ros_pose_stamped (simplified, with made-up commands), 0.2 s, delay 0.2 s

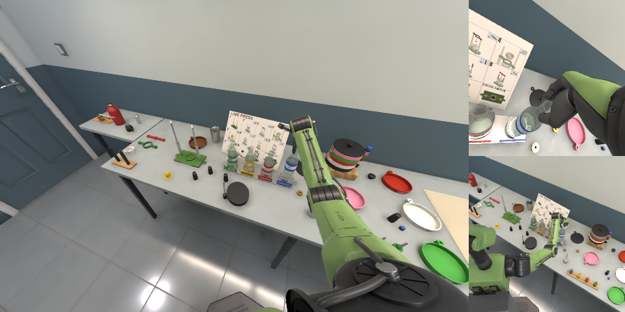R 606 -505 261, 0 0 -100, 50 -87 0, 20, tips 16 27 124, 23 62 126, 6 63 125, -10 43 56. Base. Camera 129 -25 783, 69 -22 -69, -30 -95 0
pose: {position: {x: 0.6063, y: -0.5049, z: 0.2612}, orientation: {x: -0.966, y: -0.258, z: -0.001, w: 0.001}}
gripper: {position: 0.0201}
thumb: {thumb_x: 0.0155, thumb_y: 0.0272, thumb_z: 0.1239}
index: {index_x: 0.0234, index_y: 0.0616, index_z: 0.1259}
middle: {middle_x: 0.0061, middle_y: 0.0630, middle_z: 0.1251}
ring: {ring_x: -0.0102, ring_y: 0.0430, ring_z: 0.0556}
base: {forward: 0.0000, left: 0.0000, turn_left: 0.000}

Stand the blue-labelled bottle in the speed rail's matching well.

pose: {position: {x: 0.6123, y: -0.5030, z: 0.2489}, orientation: {x: -0.962, y: -0.275, z: -0.001, w: 0.001}}
gripper: {position: 0.0050}
thumb: {thumb_x: 0.0188, thumb_y: 0.0584, thumb_z: 0.1118}
index: {index_x: 0.0203, index_y: 0.0418, index_z: 0.1182}
middle: {middle_x: 0.0058, middle_y: 0.0481, middle_z: 0.1179}
ring: {ring_x: -0.0102, ring_y: 0.0430, ring_z: 0.0555}
